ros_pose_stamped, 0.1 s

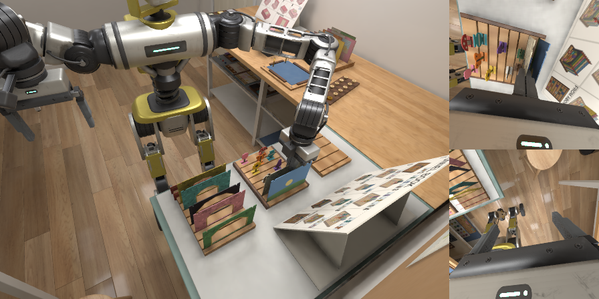R 298 -286 340, 0 0 -100, 0 -100 0, 110. L 447 268 122, 0 0 -100, 99 13 0, 0. Base. Camera 795 -110 700, -62 27 -73, 38 92 2
right_pose: {position: {x: 0.2979, y: -0.2858, z: 0.3397}, orientation: {x: -1.000, y: 0.000, z: 0.000, w: 0.000}}
right_gripper: {position: 0.1100}
left_pose: {position: {x: 0.4470, y: 0.2682, z: 0.1222}, orientation: {x: -0.660, y: -0.751, z: -0.001, w: 0.001}}
left_gripper: {position: 0.0004}
base: {forward: 0.0000, left: 0.0000, turn_left: 0.000}

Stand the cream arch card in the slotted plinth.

right_pose: {position: {x: 0.2981, y: -0.2857, z: 0.3397}, orientation: {x: -1.000, y: 0.000, z: 0.000, w: 0.000}}
left_pose: {position: {x: 0.4471, y: 0.2682, z: 0.1212}, orientation: {x: -0.661, y: -0.751, z: 0.000, w: 0.001}}
left_gripper: {position: 0.0154}
base: {forward: -0.0002, left: 0.0000, turn_left: 0.000}
